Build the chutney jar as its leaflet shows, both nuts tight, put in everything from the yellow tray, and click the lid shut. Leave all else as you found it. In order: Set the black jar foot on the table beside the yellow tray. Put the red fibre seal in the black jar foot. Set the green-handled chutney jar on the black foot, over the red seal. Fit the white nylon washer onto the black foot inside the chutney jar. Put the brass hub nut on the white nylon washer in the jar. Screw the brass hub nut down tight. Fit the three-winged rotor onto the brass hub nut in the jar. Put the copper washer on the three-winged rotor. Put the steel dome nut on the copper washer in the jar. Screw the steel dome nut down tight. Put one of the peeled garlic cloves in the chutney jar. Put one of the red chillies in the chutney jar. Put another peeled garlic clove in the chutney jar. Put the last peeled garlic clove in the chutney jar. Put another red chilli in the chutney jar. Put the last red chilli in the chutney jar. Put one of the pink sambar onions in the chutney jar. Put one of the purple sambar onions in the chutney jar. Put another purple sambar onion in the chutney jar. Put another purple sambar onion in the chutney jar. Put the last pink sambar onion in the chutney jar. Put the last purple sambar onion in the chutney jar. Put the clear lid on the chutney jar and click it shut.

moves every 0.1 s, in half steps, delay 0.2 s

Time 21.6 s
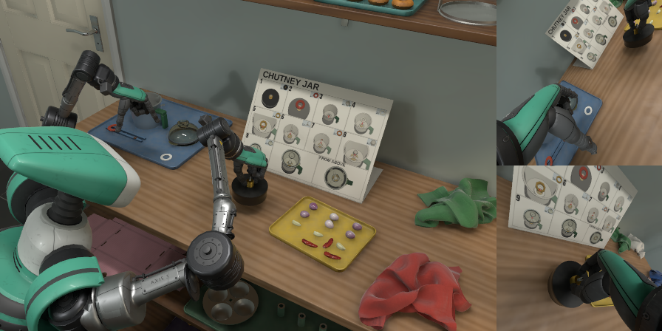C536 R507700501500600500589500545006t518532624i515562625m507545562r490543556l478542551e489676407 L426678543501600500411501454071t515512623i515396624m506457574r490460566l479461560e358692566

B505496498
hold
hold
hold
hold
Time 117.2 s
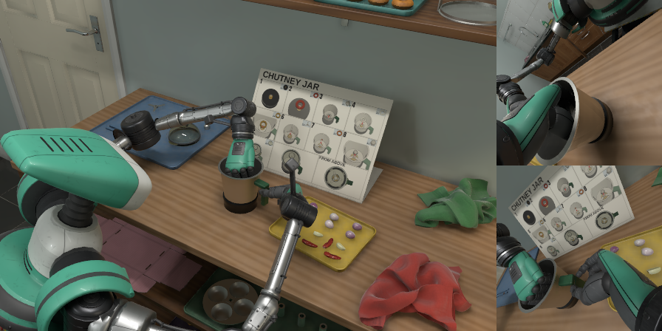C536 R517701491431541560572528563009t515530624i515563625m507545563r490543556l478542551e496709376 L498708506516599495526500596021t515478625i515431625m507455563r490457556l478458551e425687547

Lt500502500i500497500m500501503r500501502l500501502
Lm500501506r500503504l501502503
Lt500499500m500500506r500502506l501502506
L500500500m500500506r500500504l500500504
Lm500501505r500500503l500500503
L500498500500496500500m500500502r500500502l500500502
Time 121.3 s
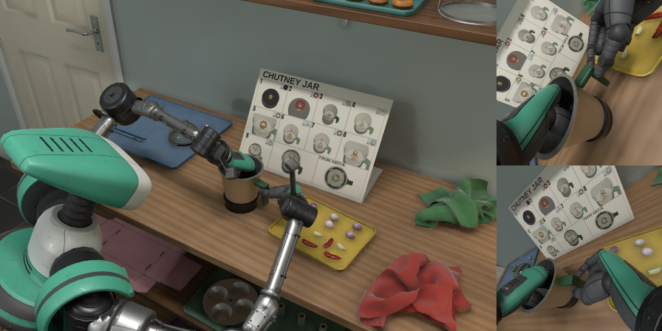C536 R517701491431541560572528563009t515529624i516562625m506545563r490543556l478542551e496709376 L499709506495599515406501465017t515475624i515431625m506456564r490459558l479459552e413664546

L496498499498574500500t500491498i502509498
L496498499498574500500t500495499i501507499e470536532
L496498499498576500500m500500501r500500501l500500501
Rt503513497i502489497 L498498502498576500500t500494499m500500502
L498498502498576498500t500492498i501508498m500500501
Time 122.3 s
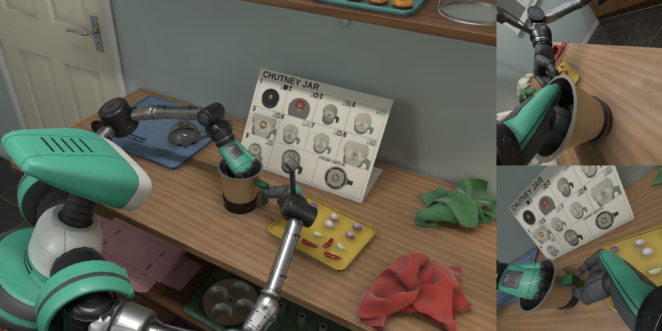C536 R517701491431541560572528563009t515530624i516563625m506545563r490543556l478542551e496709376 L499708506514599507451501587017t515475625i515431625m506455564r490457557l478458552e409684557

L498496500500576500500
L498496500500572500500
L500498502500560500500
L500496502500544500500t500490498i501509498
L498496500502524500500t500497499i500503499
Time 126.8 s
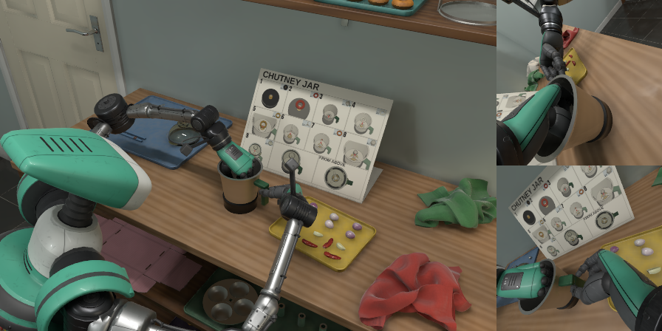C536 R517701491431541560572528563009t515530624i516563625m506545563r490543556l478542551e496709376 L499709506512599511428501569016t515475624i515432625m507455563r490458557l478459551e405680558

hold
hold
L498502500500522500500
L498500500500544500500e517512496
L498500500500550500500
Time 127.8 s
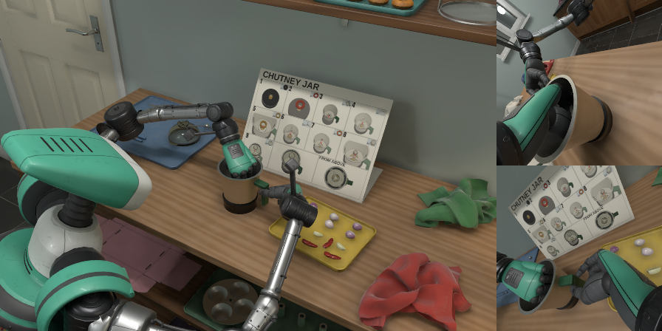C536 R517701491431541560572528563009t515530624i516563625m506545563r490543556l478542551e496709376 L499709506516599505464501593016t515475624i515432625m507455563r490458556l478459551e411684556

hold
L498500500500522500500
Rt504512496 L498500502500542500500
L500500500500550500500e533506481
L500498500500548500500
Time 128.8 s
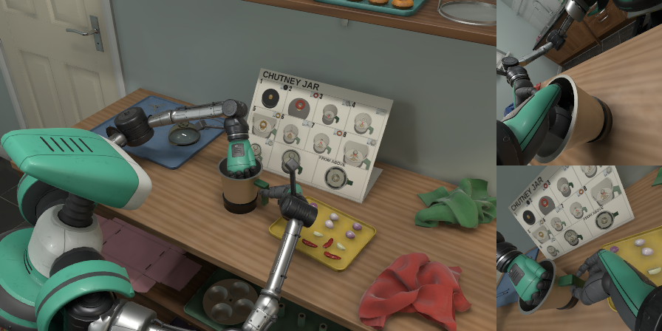C536 R517701491431541560572528563009t516530624i516563625m506545563r490543556l478542551e496709376 L499709506516599499502501600016t514475624i515432625m507455563r490457556l478459551e419686552

Lt501481495i503518495
Lt500487497i502513497
L500498500t500495499i501505499
L500496500t500501500i500499500
Lt500501500i500499500
Lt500502500i500499500
Lt500502500i500498500
hold
Lm500500501r500500501
Lm500501505r500501502l501502503
L498498500t501501500i500499500m500500506r500502506l500502505
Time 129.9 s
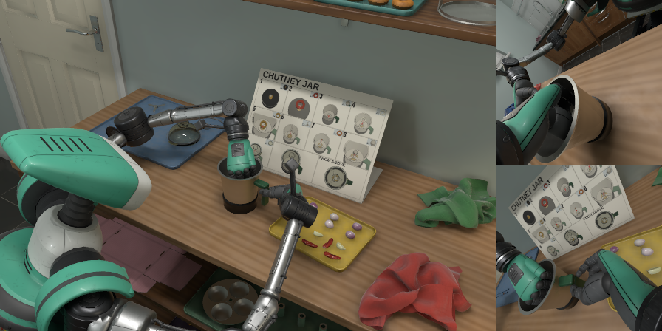C536 R517701491431541560572528563009t516530624i516563625m506545563r490543556l478542551e496709376 L499708506516599499502501600022t514479624i515428625m507455563r490457556l478459551e419686551

Lm500500506r500501504l500501504
L500496500500496500500m500500506r500503504l500500502
L500492500500480500500m500501505r500502504l500500502
L500490498500462500500
L498492498502438500500e452480524
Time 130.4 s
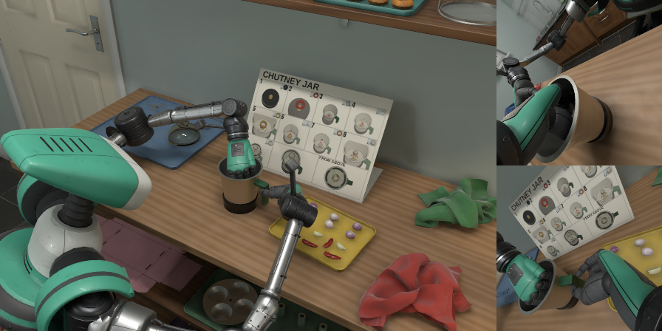C536 R517701491431541560572528563009t516530624i516563625m506545563r490543556l478542551e496709376 L499708506516599499499501600023t515479624i515427625m507456572r490460562l478460555e418686552

L498496498502420500500r500499501l501500502e445472525
L498498498500412498500r500499501
L500500498500410498500r500499501
L502498498500412498500r500500501l500500501e469458499
L502500498500412500500
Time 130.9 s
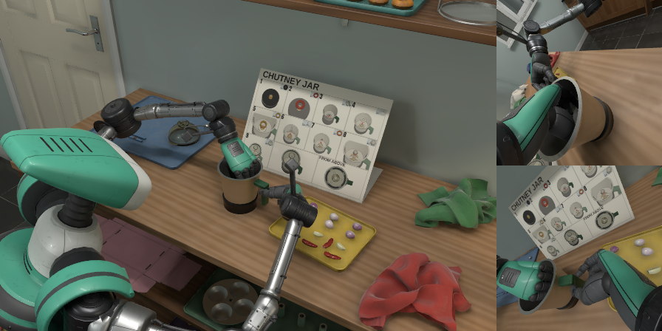C536 R517701491431540560572528563009t516530624i516563625m506545563r490543556l478542551e496709376 L499707506512599510437500578022t515479624i515427625m507457574r490460565l479461558e406679557

L502500498500410500500e499446477
L502500498502410498500
L502498500502410498500
L502498500502410500500e546472459
L502500500502410500500
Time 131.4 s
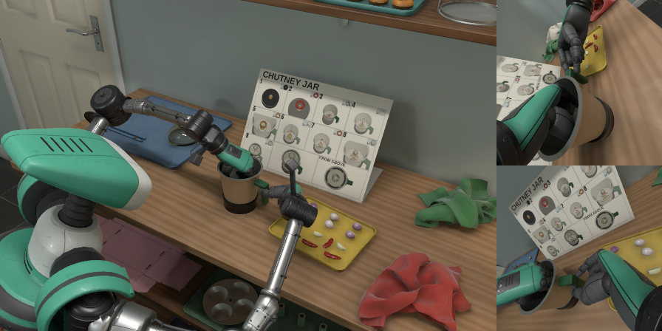C536 R517701491431541560572528563009t516530624i516563625m506545563r490543556l478542551e496709376 L499707506502599515400501506022t515479624i515427625m507457574r490460566l479461559e407666551

L502504500502412500500t500498500i500502500
L500506500504428501500t500495500i500504500
L500508500503448503500t500501500i500504500e534484458
L500506502502472502500t501501500i500505500
Lt501497500i501502500
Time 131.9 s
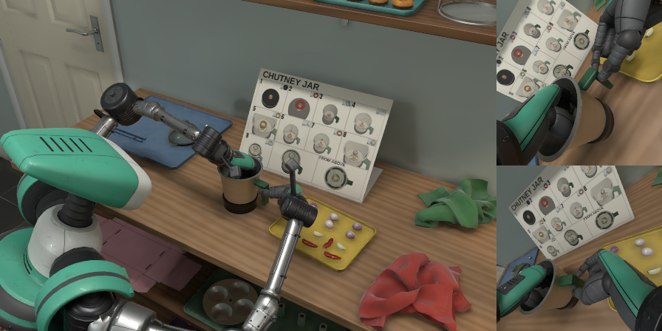C536 R517701491431541560572528563009t516530624i516563625m506545563r490543556l478542551e496709376 L499708506492599513420501440021t514478624i515429625m507457574r490460566l479461559e417662541

Lt501489498i501507498m500500499r500499498l500500499
Lt501481496i502514496m500500497r500500497l500500497
Lt501478494i502518494l501500497
Lm500500497r500500497
L500500500500504500500t502479495i503519494m500500497r500500497l501499498
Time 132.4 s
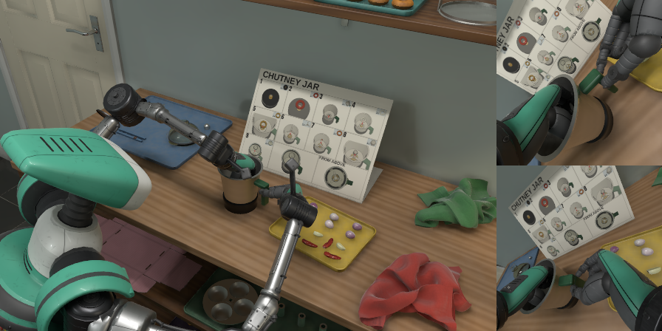C536 R517701491431541560572528563009t516530624i516563625m506545563r490543556l478542551e496709376 L499709506490599512428501431017t515477624i516433625m507457573r490460564l478461558e420661538

L498502498500524500500m500500497l500500498
L498502498500542500500m500500497r500500497l500500498
L498502498500550500500m500500497l500500498
L498502498498546500500i502520494m500500497r499499497l500499498
L498502500498528500500t502481495i502518495m500500497l500499498e481510520
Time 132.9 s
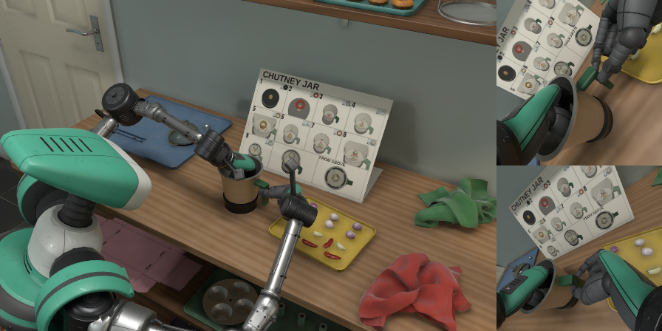C536 R517701491431541560572528563009t516530624i516563625m506545563r490543556l478542551e496709376 L499709506492599514415501447016t515475624i516433625m507457567r491460560l479460554e416663543

hold
Lt501485496i503516496m500499498r500499499l500499499
hold
L500502500500506500500i502517495m500499499r500499499l500499499
L500504500500524500500t500484496r500499499
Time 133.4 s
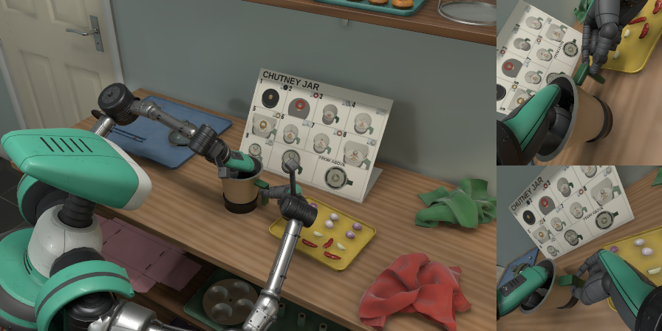C536 R517701491431541560572528563009t516530624i516563625m506545563r490543556l478542551e496709376 L499709506495599515407501462016t515475624i516432625m507456563r490459557l478459551e413664546

L498504500500542500500
L498504500500550500500e471518529
L498502500500546500500
L498502500500528500500
hold
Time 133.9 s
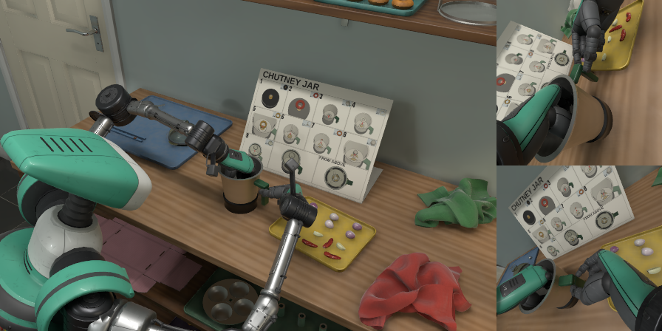C536 R517701491431541560572528563009t516530624i516563625m506545563r490543556l478542551e496709376 L499709506500599516400501492016t515475624i515432625m507455563r490458556l478458551e408668551

hold
L500502500498504500500
L498502500498522500500
L498502500500540500500
L498502500500550500500
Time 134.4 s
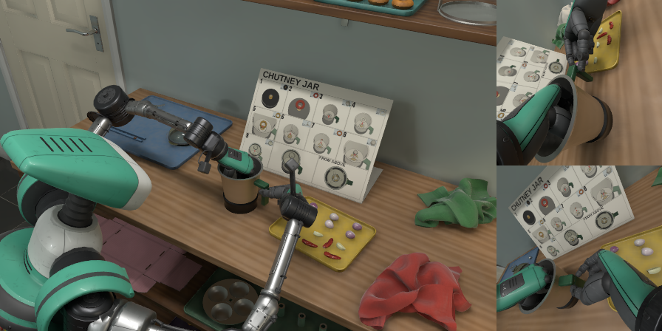C536 R517701491431541560572528563009t516530624i516563625m506545563r490543556l478542551e496709376 L499709506502599516400501503016t515476624i515432625m507455563r490458556l478458551e407670553

L498502500500548500500
L498502500500530500500
hold
hold
L498502500498522500500
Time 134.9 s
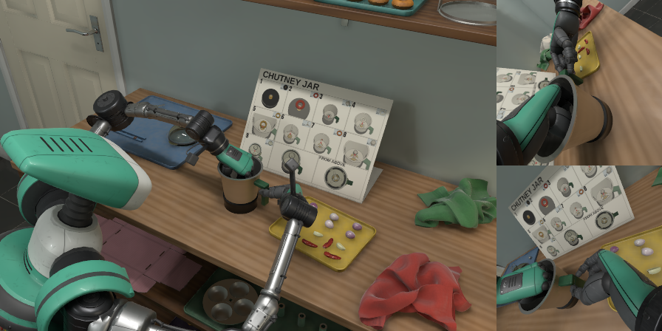C536 R517701491431541560572528563009t516530624i516563625m506545563r490543556l478542551e496709376 L499709506507599515407501537016t515475624i515432625m507455563r490458556l478458551e405675556

L498502500498544502500e498520508
L498502500500552502500
L498502500500548500500
L498502500498530500500
hold
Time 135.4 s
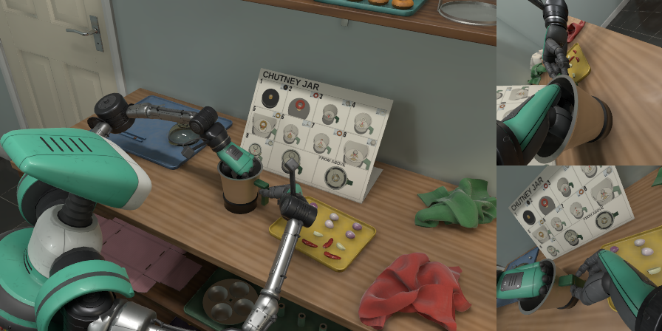C536 R517701491431541560572528563009t516530624i516563625m506545563r490543556l478542551e496709376 L499709506510599513419501559016t515476624i515432625m507455563r490458556l478458551e405679557

L498502500500502500500
hold
L498502500500504500500
L498502500500522502500
L498502500500540502500e517512496
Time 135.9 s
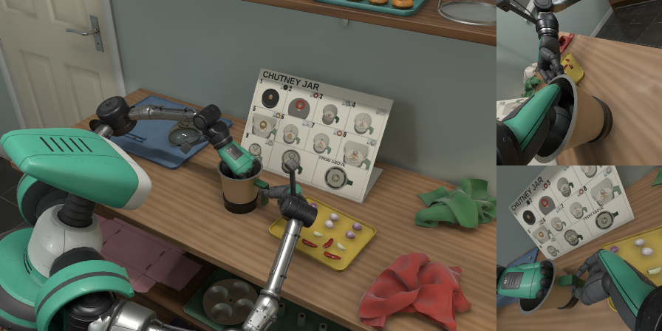C536 R517701491431541560572528563009t516530624i516563625m506545563r490543556l478542551e496709376 L499709506512599511428501569016t515475624i515432625m507455563r490458556l478458551e406681558

L498500500500550500500
L498500500500548500500
L498500500498530500500
hold
L498500500500502500500t499484496i503517495r500499500
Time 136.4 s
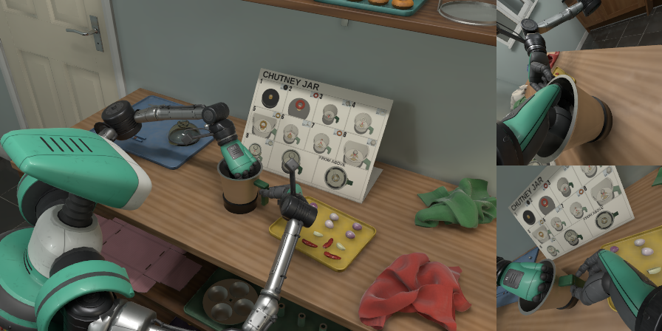C536 R517701491431541560572528563009t516530624i516563625m506545563r490543556l478542551e496709376 L499709506515599506457501590017t515476624i515433625m507455563r490458556l478458551e410685557

hold
L500500500500504500500
L500500500500522500500
L498500502500540500500
L498500502500550500500e532506483
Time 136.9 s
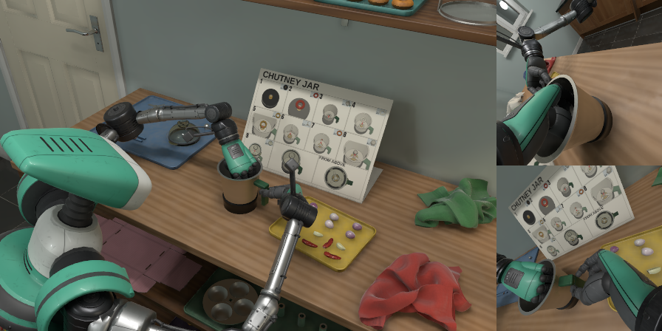C536 R517701491431541560572528563009t516530624i516563625m506545563r490543556l478542551e496709376 L499709506516599505462501593017t514476624i515432625m507455563r490457556l478458551e412686556

L500500502500548500500
L500500500500530500500
hold
hold
hold
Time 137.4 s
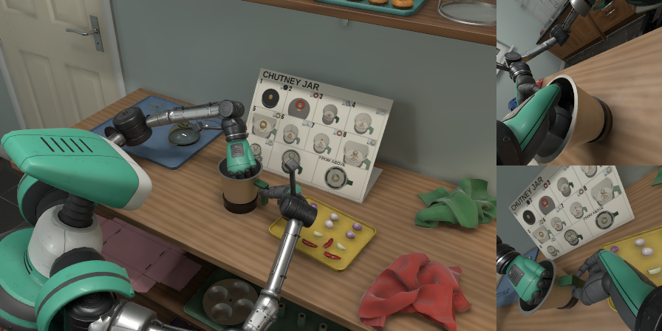C536 R517701491431541560572528563009t516529624i516563625m506545563r490543556l478542551e496709376 L499709506517599500496501600017t515476624i515432625m507455563r490457556l478458551e418687553

Lt499484496i503516496
Lt499489497i502512497
L498498500t500496499i501504499
Lt500501500i499500500
Lt500501500i500499500
Lt500502500i500498500
Lt500502500i500498500
L500498500t500502500i500498500
Li500498500m500501503r500501502l500501501
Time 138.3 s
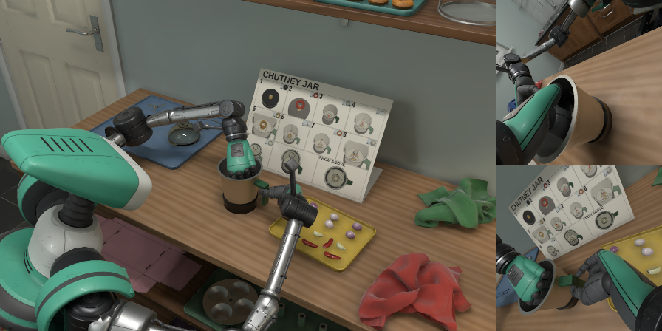C536 R517701491431541560572528563009t516529624i516563625m506545563r490543556l478542551e496709376 L499709506517599500496501600021t515479624i514429625m507455563r490457556l478458551e418687553

L500496500m500501506r500500504l501503503
Lm500500507r500501503l500501504
Lm500500506r500502506l500501503
L498498500500498500500m500500505r500502505l500501505
L498494498500482500500i500499500m500500502r500501505
L500488498500460500500m499500502l501500504
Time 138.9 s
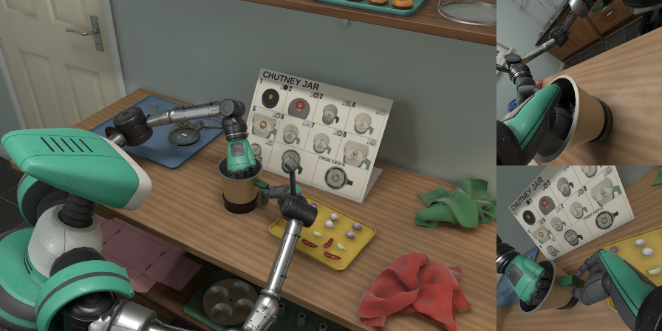C536 R517701491431541560572528563009t516529624i516563625m506545563r490543556l478542551e496709376 L499708506517599500496501600023t515480624i515427625m507456571r490459562l478460555e418687552

L498492498500438500500m499500502e456478521
L498496498500420500500
L498498498500412500500m500500501
L500500498500412500500
L502500498500412498500e477454495
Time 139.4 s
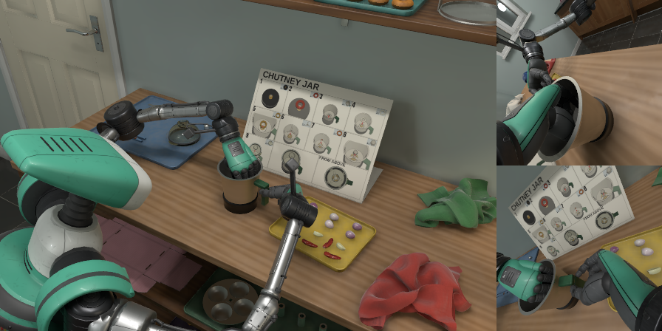C536 R517701491431541560572528563009t516529624i516563625m506545563r490543556l478542551e496709376 L499707506514599508447500585023t515480624i515426625m506457574r490460566l479461560e408681557

L502500498500410498500i500501500
L500498498502410500500
L502498498502410500500e520448465
L502498500502410500500
L502500500502410500500
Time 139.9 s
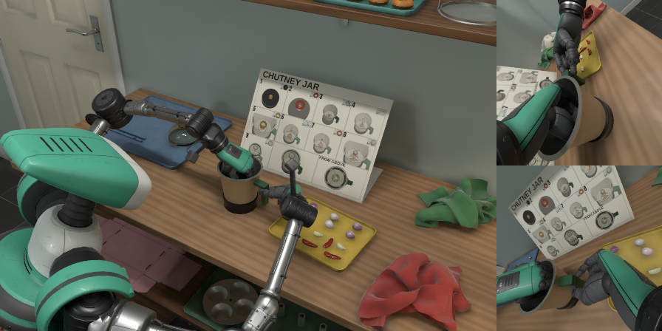C536 R517701491431541560572528563009t516529624i516563625m506545563r490543556l478542551e496709376 L499707506503599515401500517023t515480624i515426625m506457574r490460566l479461560e406669553

L502500500502410498500e554476450
L502504500502412500500t500498500i500503500
L500508500502428500500t500495500i500505500
L500508502504448501500i500505500
L500506502502472502500t501501500i500505500
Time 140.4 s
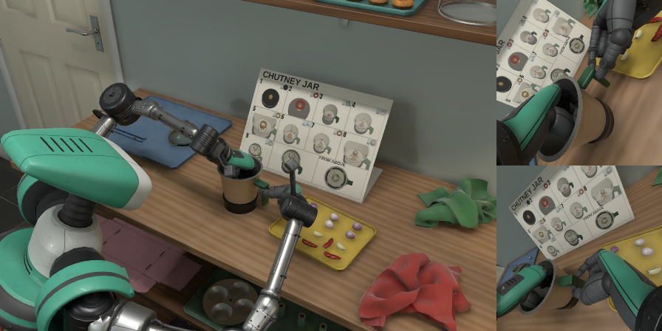C536 R517701491431541560572528563009t516529624i516563625m506545563r490543556l478542551e496709376 L499708506492599512420501440022t515479624i515428625m506457574r490460566l479461560e418663540

L500502500t501495499i501505499l500500499
L498500500t502486497i502512497m500500497r500500497l500500497
Lt502478494i503518494
Li502518494m500500497r500500497l501500497
Lt501479495i502520494m500500497r500500497l501499498
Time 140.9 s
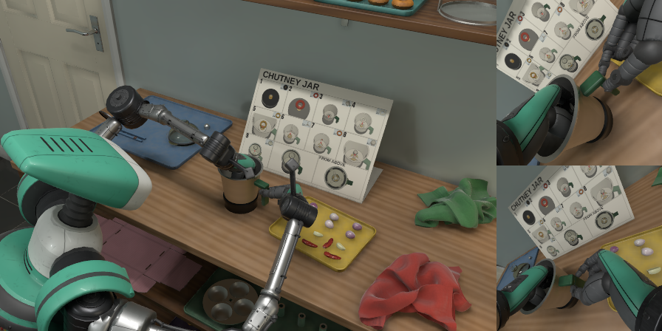C536 R517701491431541560572528563009t516529624i516563625m506545563r490543556l478542551e496709376 L499709506489599511432501427017t515477624i516432625m506457573r490460565l479461559e421662538

L500500500500512500500m500500497l501499498
L498502498500532500500m500500497r500500497l500500498
L498502500500546500500m500500497l500500498
L498502500500552500500t499487497i503515496m500500497r500499497l500500498e468510534
Rt505512497i501488496 L498502498500540500500t497489497i502514496m500500497l500499498
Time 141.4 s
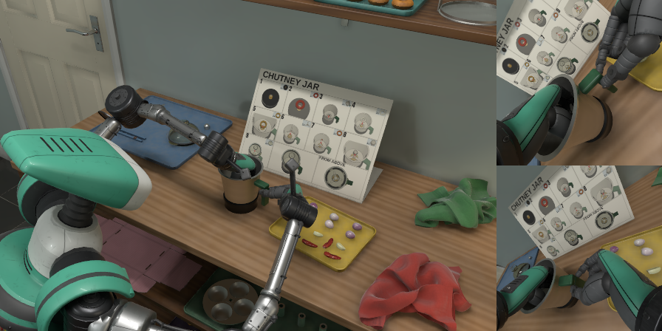C536 R517701491431541560572528563009t516529624i516563625m506545563r490543556l478542551e496709376 L499709506491599512424501434015t516475624i515432625m506457568r491460560l479460555e419663540

L498504498500520500500m500500497
Lt495487497i503516496m500499498r499499498l500499499
Lt495485496i504520494l500499499
Lt495483495i504521493m500499499r499499499
L500502498498514500500i504522493r500498499
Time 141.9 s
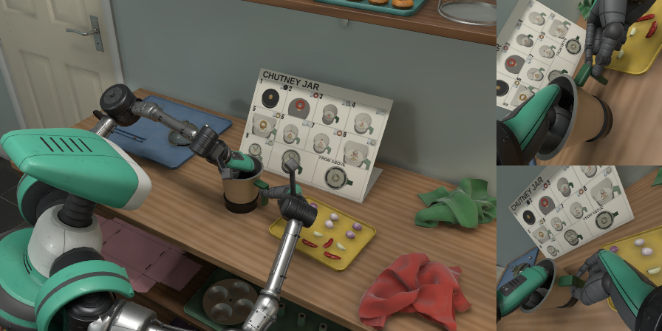C536 R517701491431541560572528563010t516529624i516562625m507545563r490543556l478542551e496709376 L499709506494599515410501457016t518475624i514431625m506456563r490458557l479459552e415665545

L500504498498536500500i504521494
L498502500500540500500t494482495i504522494
Ri502490497 L498502500500524500500i504522493
Lt493482495
hold
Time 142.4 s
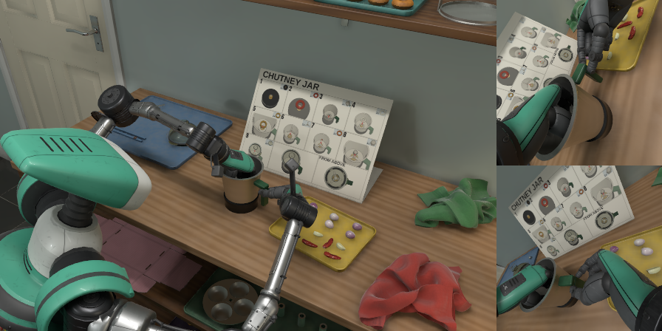C536 R517701491431541560572528563010t516528624i516562624m507545563r490543556l478542551e496709376 L499709506497599516403501476016t518474624i514431625m506455563r490457556l478458551e412668549

Rt504514497i501490497 Lt494483495i504521493
hold
hold
hold
hold
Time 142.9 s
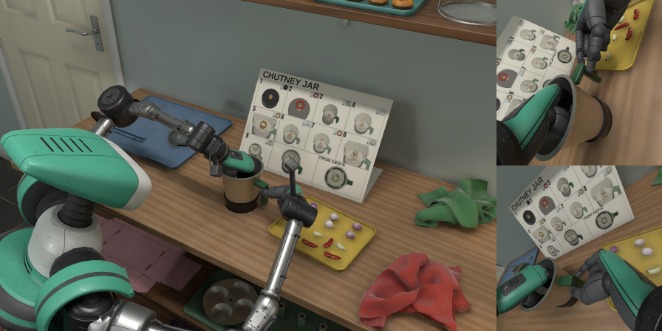C536 R517701491431541560572528563010t516528625i516561624m507545563r490543556l478542551e496709376 L500709506498599516403501477016t515475624i515431625m506455563r490457556l478458551e411668549

Lt496482495i504523493
hold
hold
Rt503515496i501491497
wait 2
L498502498500518500500
L497502497500540500500e479514520
L496502499500538500500
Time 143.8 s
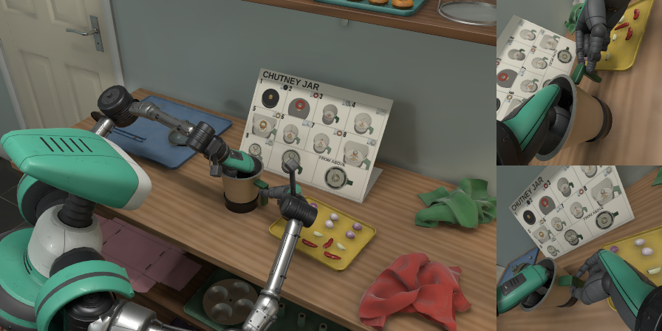C536 R517701491431540560572528563010t516528625i515562624m507545563r490543556l478542551e496709376 L500709506498599516402501478016t515475624i515431625m506455563r490457556l478458551e411668549

L498502498500520500500
Lt492483495i504522493
hold
L498502502t497483495i502518494
hold
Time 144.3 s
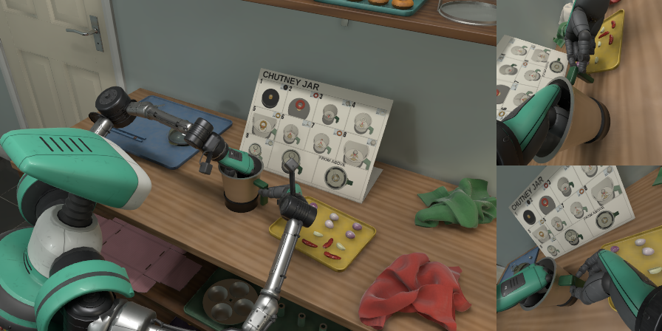C536 R517701491431540560572528563010t516529625i515562624m507545563r490543556l478542551e496709376 L500709506501599516400501498016t513475624i516433625m506455563r490457556l478458551e409670552

L498502502500502500500t499484496i503518495
L498502502500520500500
L496502501500540500500
L495502503500534500500
Lt498485496i502515496
L500502502500504500500
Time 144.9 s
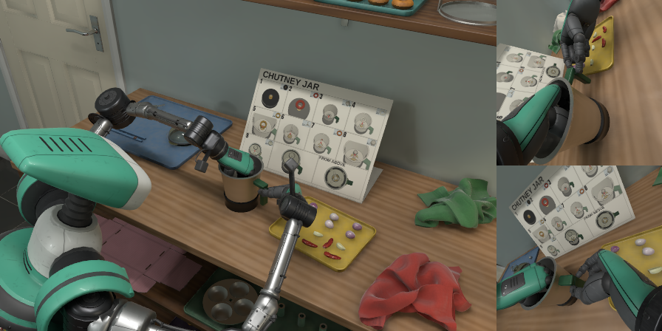C536 R517701491431541560572528563010t516529625i515562624m507545563r490543556l478542551e496709376 L499709506504599516401501515015t514475624i516434625m506455563r490457556l478458551e407673555

Lt497486496i502514496
Lt496487496
Lt497489497i501512497
L498500500t499495499i501505499
L498498500t500501500i500499500
hold
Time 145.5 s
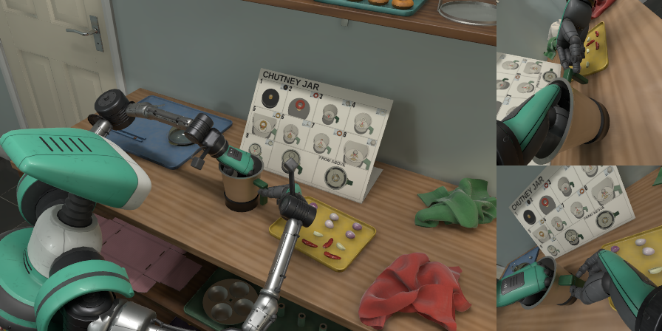C536 R517701491431541560572528563010t516529625i515562624m507545563r490543556l478542551e496709376 L500709506504599516402501519016t514475624i516433625m506455563r490457556l478458551e407674555

L498498502t499502500i500499500
L499496504500486500500t499502500i500498500
L500496508500468500500t499504500i500497500
L501496506500448498500i500497500e513470478
Rt502514496 L502498502502430498500t500503500
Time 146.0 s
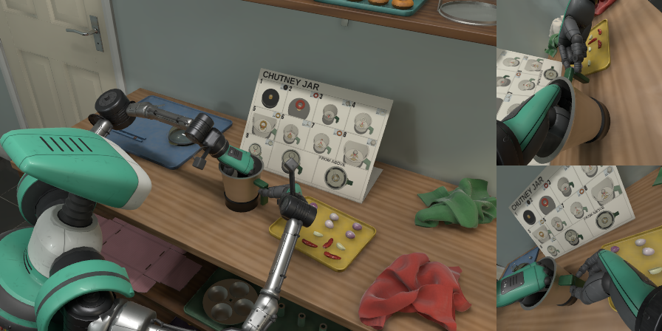C536 R517701491431541560572528563009t516529625i515562625m507545563r490543556l478542551e496709376 L500708507501599515400500508021t514478624i516429625m506455563r490457556l478458551e408672554

L502498500502420500500
L502496500502418500500t501498500i499500500m500501508r500503507l501502506e545462446
L502500502502430498500t501494500i499504500m500501512r500503511l501503509
L500502500502448498500r500502509
L500506500502472500500t500495500i500505500
